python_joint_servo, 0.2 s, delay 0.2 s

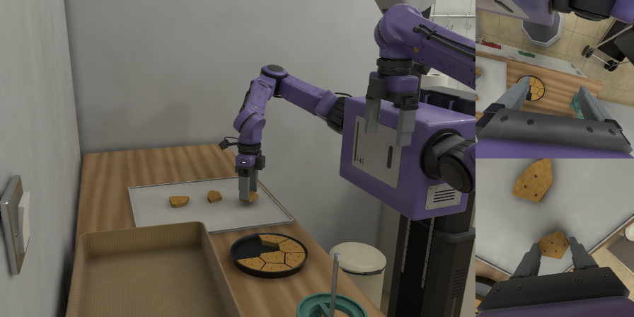R joints 127 61 52 128 74 90 75, 401 -220 42, 0 0 -100, -67 -74 0, 57. L joints 156 61 79 125 91 140 -164, 260 199 318, 0 0 -100, 0 100 0, 94. Torso joints 688. Base. Camera 866 954 566, -33 -89 -32, -94 34 1
right.servo_j([2.216, 1.059, 0.909, 2.228, 1.294, 1.579, 1.312])
right.gripper.move(0.057)
left.servo_j([2.730, 1.060, 1.380, 2.176, 1.580, 2.451, -2.854])
left.gripper.move(0.094)
torso.move(0.688)
base.move(0.000, 0.000, 0.000)

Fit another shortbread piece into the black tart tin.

right.servo_j([2.196, 0.891, 1.001, 2.160, 1.400, 1.556, 1.066])
right.gripper.move(0.055)
